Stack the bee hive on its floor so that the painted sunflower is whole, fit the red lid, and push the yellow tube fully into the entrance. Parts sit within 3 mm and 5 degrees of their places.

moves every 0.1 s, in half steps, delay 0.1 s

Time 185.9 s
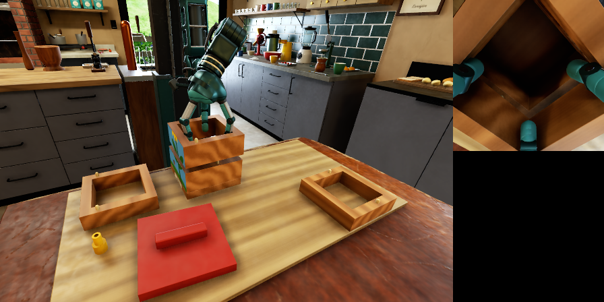C529 R489562387500600500575500567089t500443653i544526656m457525656e476532453

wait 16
R498496501499498503500
R496496500495496504500
R497502499
R498508501
R501508502
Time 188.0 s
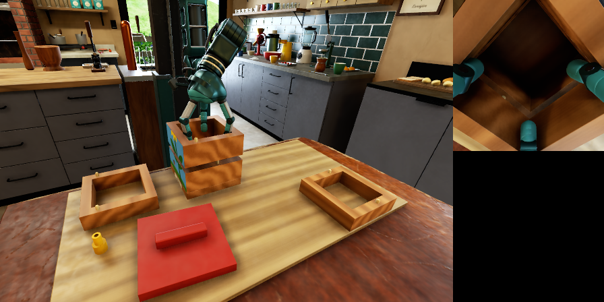C529 R488562386498600497573503568089t500443653i544526656m457525656e475532454

R500506500t500466491i546527481m453527481
R500506500t500463490i548528480m450529480
R498508501t500468492i544525483m455526483
R498506501
Rt500486498i525515492m475514493
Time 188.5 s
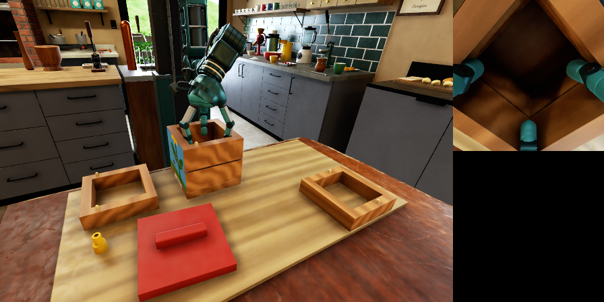C529 R488565386498600498573503568089t500443653i544525656m457525656e475532455

R500500500t500498499i508505496m494504496
R500502500t500513499i491495496m513493495
R500502500t500526496i477487492m524486491
R500502500t500534493i469482488m534480485
R498504501t500534489i465480482m537479480
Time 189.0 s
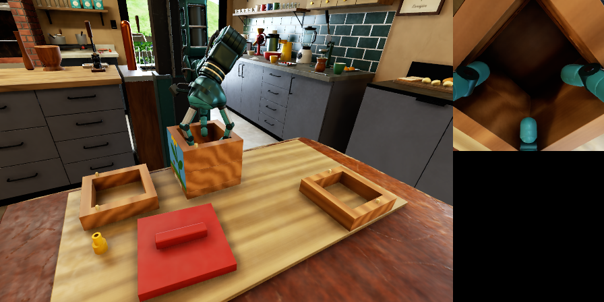C529 R488566386498600497573503568064t500455652i535520652m469518651e475532455

R500504500t500496503i509505505m487508506
Ri520512510
hold
hold
hold
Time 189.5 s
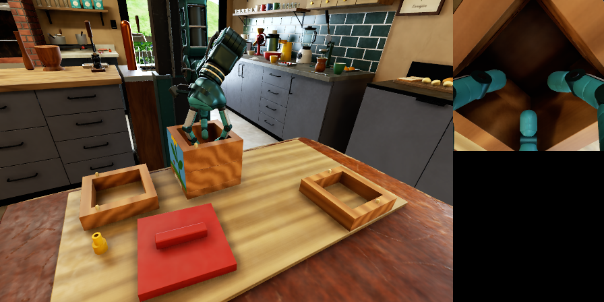C529 R488567386498600498573503568051t500465652i529517652m472516652e475532455

hold
R500488500
R501474502498500501500
R506452499496502502500
R515434495496506502500
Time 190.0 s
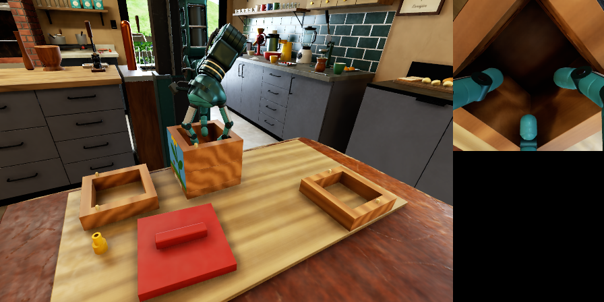C529 R488564386498600497573504568058t500463652i532519653m468519652e475532455

R540432476495510498500
R568444450490512493500
R586470433491516491500
R592494426495518489500
R593514428498522490500
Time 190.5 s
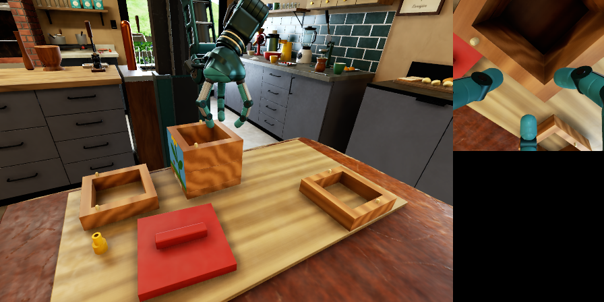C529 R502549377501600490580505560058t500463652i532519653m468519652e486529439

R592526435500526489500
R589536445502530486500
R588544452504534485500
R586546462506540484500
R585544469508548483500
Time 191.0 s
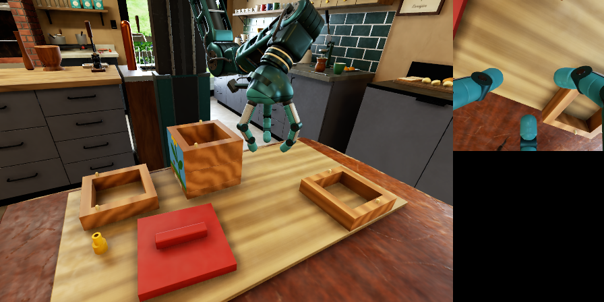C529 R527557360509599491593495537058t500463652i532519653m468519652e501519422

R582536477508556483500
R579526485508562483500
R572512494506570484500
R566500501507574486500
R557488505508576488500
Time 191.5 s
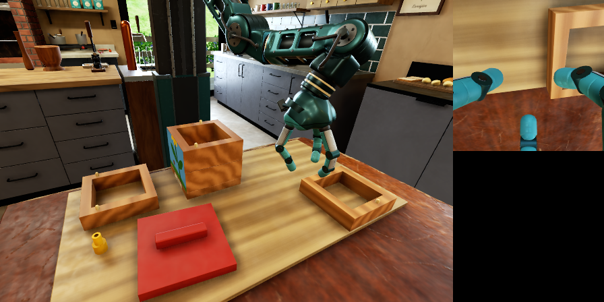C529 R550565355518598490596480482058t500463652i532519653m468519652e514502408

R552476508509578490500
R546468510508578494500
R542462512512578497500
R537456514513578499500
R533448516513578499500
